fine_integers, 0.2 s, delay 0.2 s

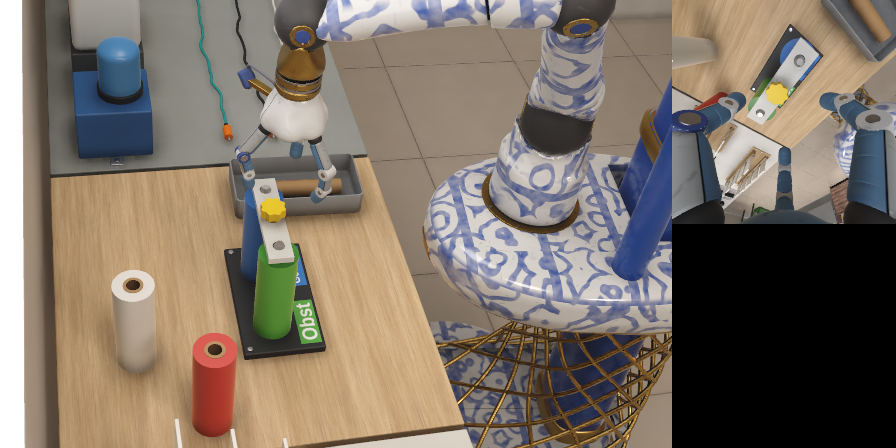R 471 112 272, 1 0 -100, -97 -24 -1, 91, tips 0 -56 147, 47 26 147, -45 27 147. Base. Camera 597 1152 1212, -14 -70 -70, -99 9 11
47077,11219,27248,-24675,19343,-73,9149,0,-5567,14676,4653,2591,14665,-4472,2716,14682,0,0,0

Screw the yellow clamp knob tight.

42482,10673,31665,-26610,16661,-57,10978,0,-6362,14630,5455,3148,14622,-5398,3127,14627,14,0,-1
